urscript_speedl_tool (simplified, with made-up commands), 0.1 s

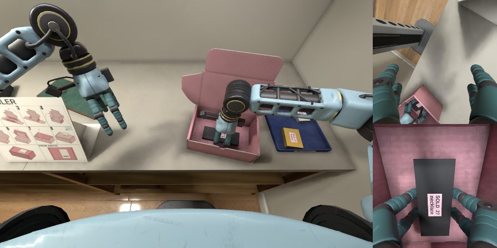R 135 519 271, 0 100 0, 23 0 97, 49, tips 19 -33 131, 19 33 131, -19 33 131, -19 -33 131. L -212 352 248, 18 94 -30, -47 34 81, 112, tips 19 66 131, 19 -66 131, -19 -66 131, -19 66 131. Base. Head 0 58. Camera 536, 0 85 53, 100 0 0

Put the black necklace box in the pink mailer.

right: speedl(in_tool([-0.003, 0.003, 0.007, 0.00, 0.00, 0.00]), a=5)
right: rq_move(136)
right: set_thumb([0.000, -0.107, 0.016])
right: set_index([0.000, 0.153, 0.025])
right: set_middle([0.000, 0.153, 0.027])
right: set_ring([0.000, -0.153, 0.018])
left: speedl(in_tool([0.000, 0.000, 0.000, 0.00, 0.00, 0.00]), a=5)
left: rq_move(0)
left: set_thumb([0.000, 0.000, 0.000])
left: set_index([0.000, 0.000, 0.000])
left: set_middle([0.000, 0.000, 0.000])
left: set_ring([0.000, 0.000, 0.000])
set_base([0.000, 0.000, 0.00])
set_head([0.00, 0.00])
